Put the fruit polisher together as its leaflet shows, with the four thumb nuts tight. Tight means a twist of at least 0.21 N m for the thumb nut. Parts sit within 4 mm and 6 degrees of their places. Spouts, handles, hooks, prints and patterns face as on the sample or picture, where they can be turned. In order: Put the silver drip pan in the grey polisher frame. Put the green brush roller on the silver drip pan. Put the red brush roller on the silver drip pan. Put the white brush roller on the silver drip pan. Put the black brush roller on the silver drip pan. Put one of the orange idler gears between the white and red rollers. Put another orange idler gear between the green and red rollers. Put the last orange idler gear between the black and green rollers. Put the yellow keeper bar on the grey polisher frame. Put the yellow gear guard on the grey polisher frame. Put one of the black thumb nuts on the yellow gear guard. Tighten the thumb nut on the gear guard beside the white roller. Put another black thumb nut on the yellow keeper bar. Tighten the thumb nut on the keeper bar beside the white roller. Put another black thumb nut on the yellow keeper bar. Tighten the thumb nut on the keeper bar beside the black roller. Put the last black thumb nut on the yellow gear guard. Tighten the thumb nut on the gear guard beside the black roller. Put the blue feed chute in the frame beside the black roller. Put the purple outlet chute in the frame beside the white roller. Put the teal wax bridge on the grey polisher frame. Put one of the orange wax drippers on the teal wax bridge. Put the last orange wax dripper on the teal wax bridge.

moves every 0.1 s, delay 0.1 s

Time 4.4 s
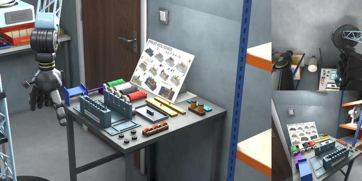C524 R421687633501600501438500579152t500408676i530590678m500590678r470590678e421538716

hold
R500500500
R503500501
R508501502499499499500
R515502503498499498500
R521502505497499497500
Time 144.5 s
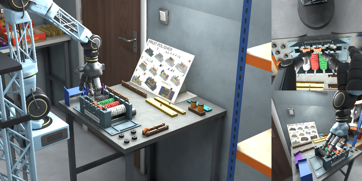C524 R446735785503600496453505588032t500471676i530609669m500526678r470610668e372599729

R524498486500518501500i500513490r500510492
R533505480501522500500r500507494
R543512475501526500500i500503497
R550517469500529500500i500504497
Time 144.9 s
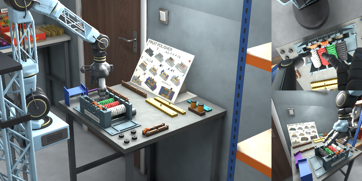C524 R457735779500600497480503598032t500472676i530622660m500527678r470623658e376599731

R554519466500530499500i500504496r500501499
R556519466500530499500i500503497
R555519465500530499500i500501499r500501500
R555519466500530499500
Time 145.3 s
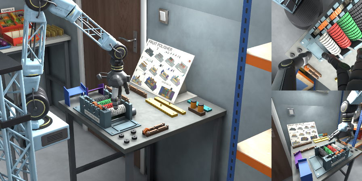C524 R479742766498600498522502598032t500472676i530625657m500527678r470624657e394600736

R552519468500529498500
R549517470500528498500
R545517472500527498500
R539515476500525498500
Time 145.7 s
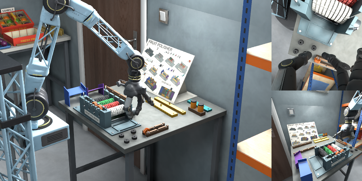C524 R500749753498600499559502581032t500472676i530625657m500527678r470625657e414603738

R529512483500520498500
R520509488500514498500
R514509492500508499500
R510509494500504499500
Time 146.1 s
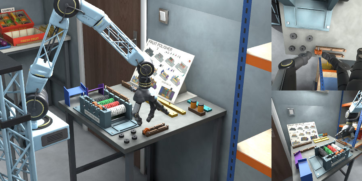C524 R511754747499600500578500563032t500472676i530625657m500527678r470625657e426608739

R506507497500502499500
R503504499500502499500
hold
hold
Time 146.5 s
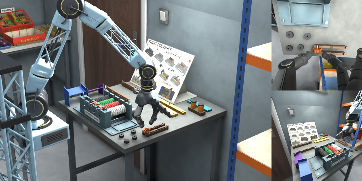C524 R514757745500600500580500560032t500472676i530625657m500527678r470625657e429609740

hold
hold
hold
R500505500t500498500m500501499
R500510500
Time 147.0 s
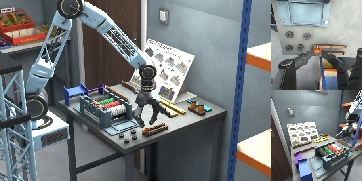C524 R514757746500600500580500560032t500472676i530625657m500527678r470625657e429609740

R501516501m500501500
R501517501
R500515501
R499512500
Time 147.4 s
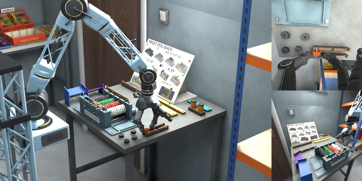C524 R514763746500600500580500560035t500470676i530625657m500528678r470625657e433611740

R500507500
R500504500
R500502500
hold
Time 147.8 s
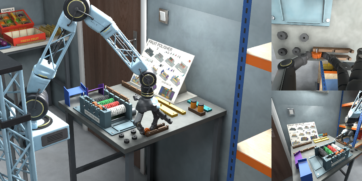C524 R514766746500600500580500560035t500470676i530625657m500528678r470625657e436612741

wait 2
Rt500503500m500496500
Rt500505500m500495500
Rm500495500
Rt500504500m500495500
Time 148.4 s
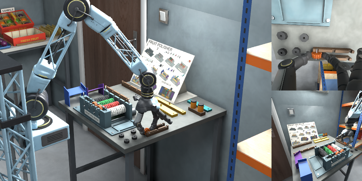C524 R514766746500600500580500560030t500472676i530625657m500525678r470625657e436612741

Rt500501500m500498499
Rt500503499i500497502m500493498r500498501
Rt500506498i500493506m500489496r500494505
Rt500507498i500493506m500488496r500491507
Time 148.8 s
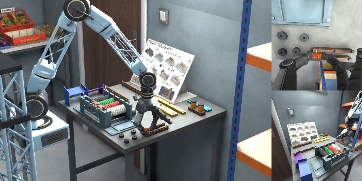C524 R514766746500600500580500560026t500473676i530623658m500523678r470622659e436612741

R500496500t500508498i500492506m500488496r500492506
R500489500i500492506r500495504
R500478500i500492506r500498501
R500466500i500492505
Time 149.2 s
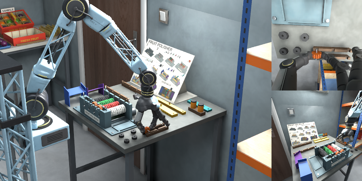C524 R514763746500600500580500560025t500474676i530613666m500522678r470609670e435612741

R500455500500499500500i500492505r500500499
R500449501500498500500i500492505
R498454502500495501500i500492505r500504497
R496465504499492501500i500492504r500505497
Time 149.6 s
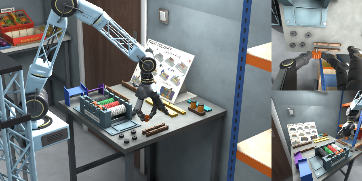C524 R514745746501600500579499562025t500474676i530604672m500522678r470603673e424607739

R490479508499488501500
R480489513500485501500
R469495520500481501500i500497501
R459497528499477501500
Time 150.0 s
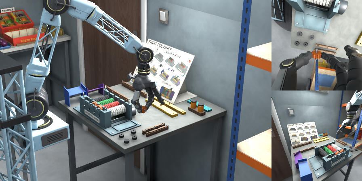C524 R508737750500600500566501575025t500474676i530597675m500522678r470607671e415604737

R451498534499474501500
R446498537499472501500
R444498537500471501500
R444498538500471501500
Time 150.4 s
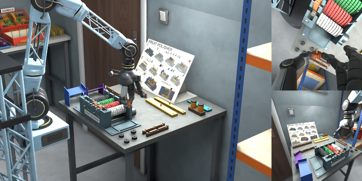C524 R488736763500600497534502594025t500474676i530595676m500522678r470608670e401600737

R444498538500471501500
R445498538499471501500
R445498538499471501500
R445498537499471501500
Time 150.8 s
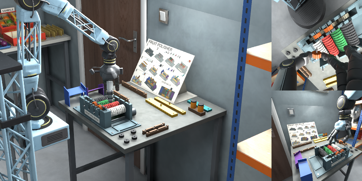C524 R465736778501600496494504600025t500474676i530595676m500522678r470608670e385599734

R449499534500472501500
R456501530500473501500
R467504523500478502500
R477506517500484502500
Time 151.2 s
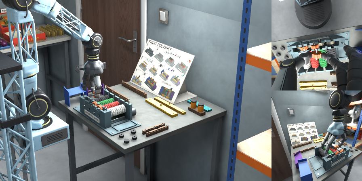C524 R445736791503600495456506590025t500474676i530595676m500522678r470608670e375599731

R484508512500489501500
R488510509501491500500
R492510505501493500500
R496508503500496501500
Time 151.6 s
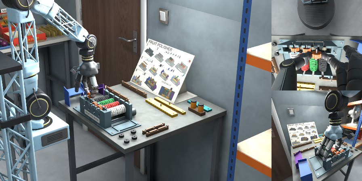C524 R439739795504600495442506581025t500474676i530595676m500522678r470608670e375599731

R499505501500498501500
hold
hold
hold
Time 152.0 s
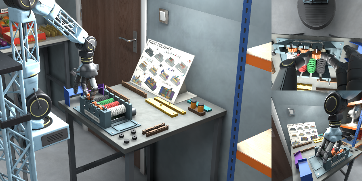C524 R438741795503600495440505580025t500474676i530595676m500522678r470608670e377599732

hold
hold
R500505500
R500511500
R500514500
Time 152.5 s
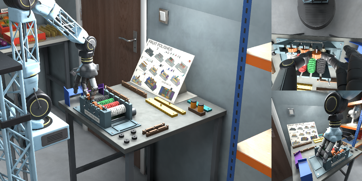C524 R438742795503600496440505580025t500474676i530595676m500522678r470608670e377599732

R500512500
R500509500
R500506500
hold
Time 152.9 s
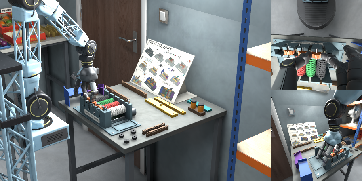C524 R438747796503600495440505580025t500474676i530595676m500522678r470608670e381599735

R500501500t500508497m500490497
hold
hold
Rt500504499m500495499
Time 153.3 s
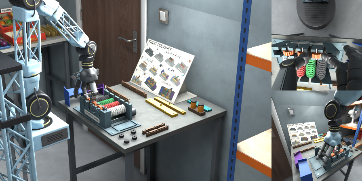C524 R438747795503600496440505580025t500474676i530595676m500522678r470608670e381599735

Rt500500501m500499500
Rt500499500m500501500
Rt500499500
Rt500498500
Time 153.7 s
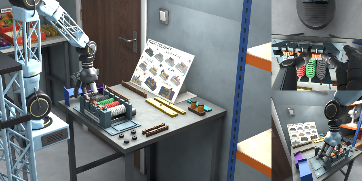C524 R438747795503600496440505580026t500474676i530595676m500523678r470608670e381599735

Rm500502499
Rt500497500m500503499
Rt500496500
Rm500504500
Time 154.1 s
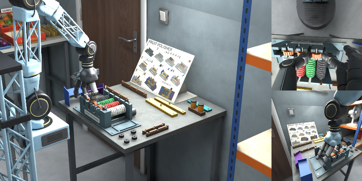C524 R438747795503600496440505580026t500474676i530595676m500523678r470608670e381599735

Rt500495500m500505500
R500497500t500495501
R499492501t500494501
R499484501m500506501
